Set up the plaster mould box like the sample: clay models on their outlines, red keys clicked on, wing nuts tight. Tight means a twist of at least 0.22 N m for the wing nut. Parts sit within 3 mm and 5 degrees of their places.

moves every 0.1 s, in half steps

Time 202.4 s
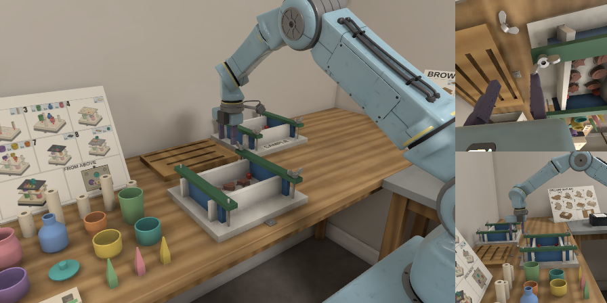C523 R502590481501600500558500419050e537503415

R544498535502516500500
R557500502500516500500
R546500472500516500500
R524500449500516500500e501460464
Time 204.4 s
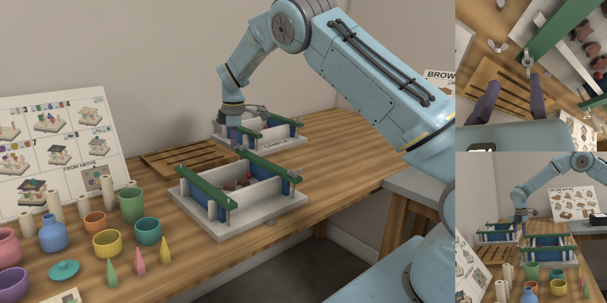C523 R503590480502600500501500400050e532503411

R529500544502516500500
R550500515502516502500
R542488493500512502500
R519472487500506500478
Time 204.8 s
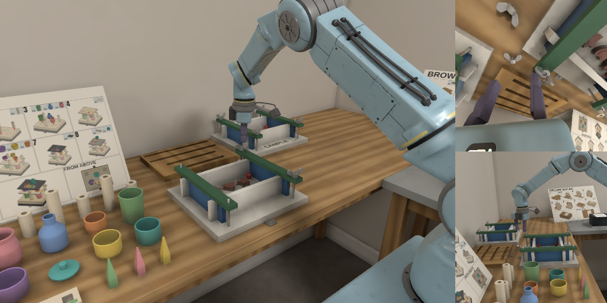C523 R511588483501600501490501400050e535503414

R493476470
R479494447
R482514454
R493530480
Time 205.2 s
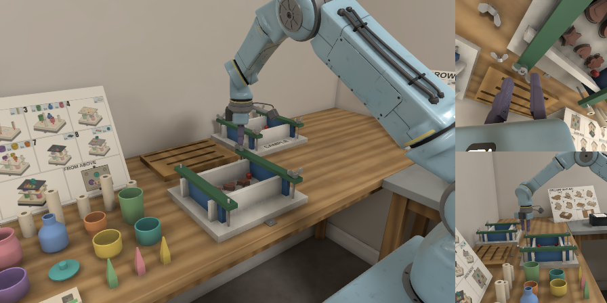C523 R508588475501600501490501400028e534498408

R496530497500524500500
R493516503500564500500e467522490
R489502504500588500500
R489500506500596500500
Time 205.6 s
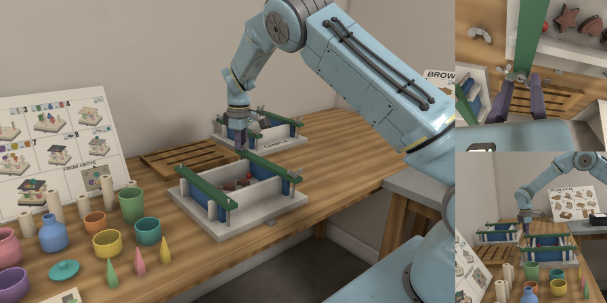C523 R506591475501600501444501417028e528502406

R492500509500598500500
R495500507500596500500
R495502507500594500500e466530488
R496502509500594500500e465534490
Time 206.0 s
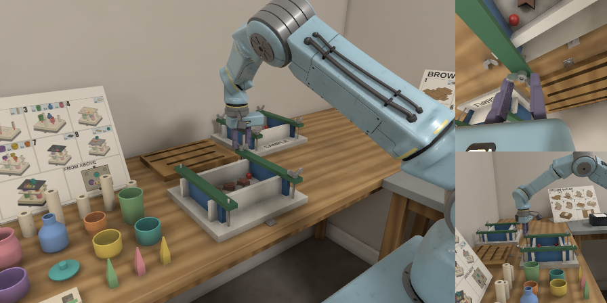C523 R505591477501600501403502476028e521508403

R497502506500570500500
R498502502500532502500
hold
hold
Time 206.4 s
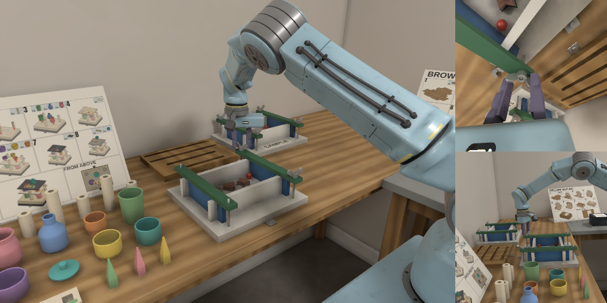C523 R505591478501600501400501499029e519511403

R502502500500528500500
R502504502498554502500
R502504500498540502500
hold
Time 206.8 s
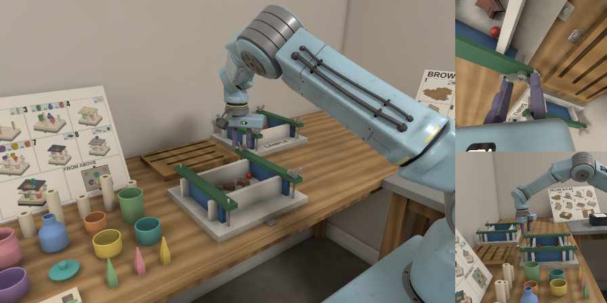C523 R505591479500600501403500523029e517513403

R501504496500504500500
hold
hold
R502506498498516500500
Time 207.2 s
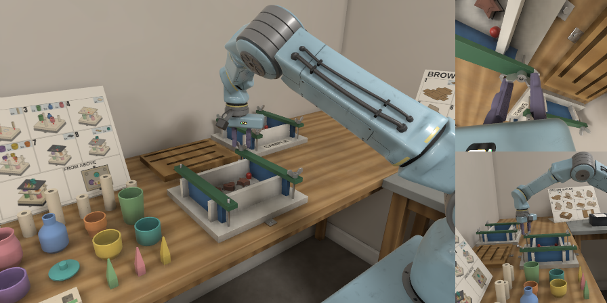C523 R505591479501600501403500525029e517513403

R502506500498526500500
R502506500498520500500
R502506498500506500506
R501506496500490500500
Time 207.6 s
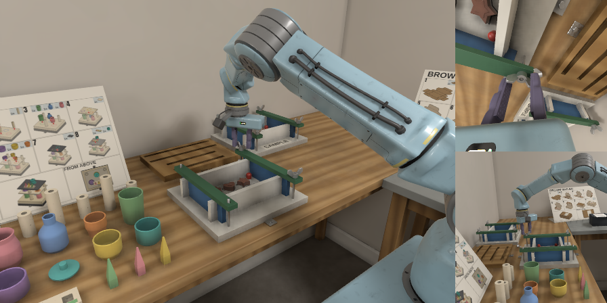C523 R505592479501600501406500534035e516514403

R501502496498478500500
R503482494498480500500
R508466487500484500493
R528472456500464500500e515448464
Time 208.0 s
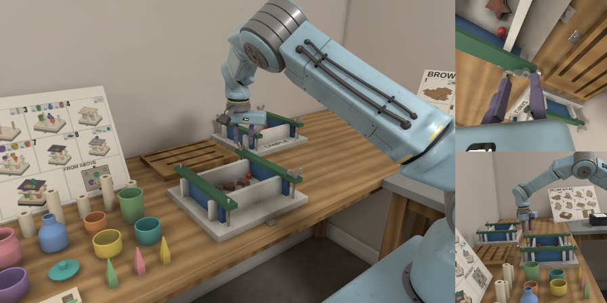C523 R507587477501600501402500517028e518510402

R550488428500436500500
R561494412500422500500
R566496406500418498500
R566498404500418498500
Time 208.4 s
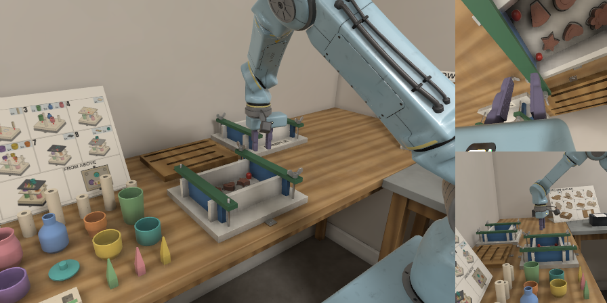C523 R520586457501600501409501459028e528492391

R569496403500416500500
R568494407500418500500e572432462
R566498408498418498500e570442464
R553506422498432498500e560460474
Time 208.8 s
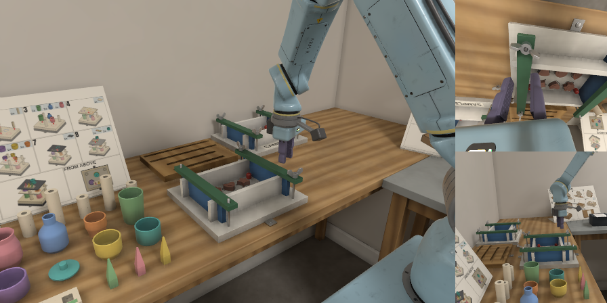C523 R534586437500600500449501414028e544476383

R543514441500446498500e543474488
R524526468500470500500e513494504
R506534491500500500500e489512518
R495524503500546500500e470518507
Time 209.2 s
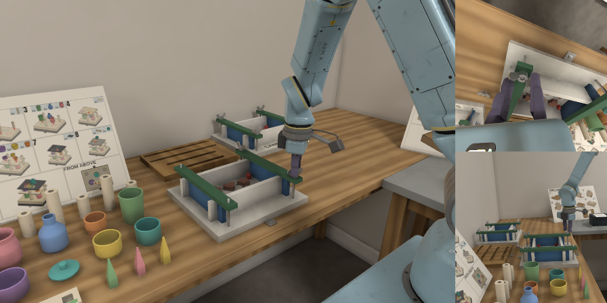C523 R539592431501600501459501409028e548474383

R491508506500588500500
R490500508500604500500
R492500511500608500500
R496500511500610500500
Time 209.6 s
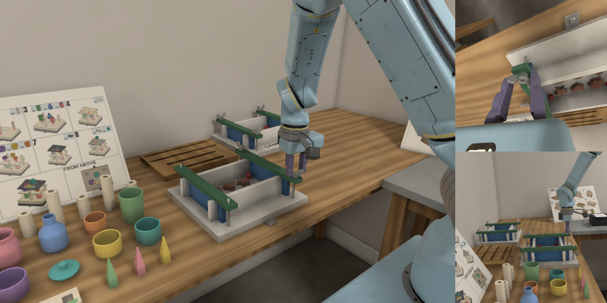C523 R537592433501600501407501464028e539478380

R497500514500604500500e450528483
R498500510500564500500e466520488
Re489508496
hold
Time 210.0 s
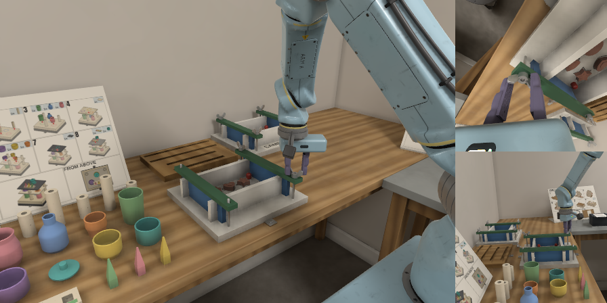C523 R536592434501600500400501503028e532482377

hold
R501502506500540502500
R500502510500574502500
R499502508500556500500
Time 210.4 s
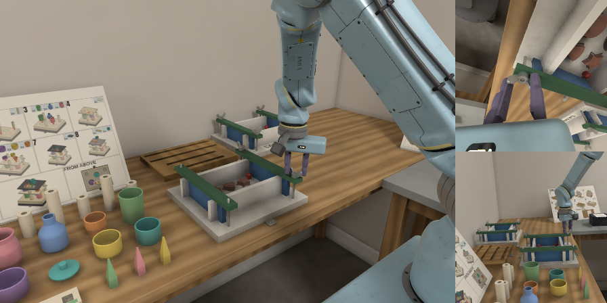C523 R536592435500600500406500534029e529484376

hold
hold
hold
R501502504500534500500e479514492
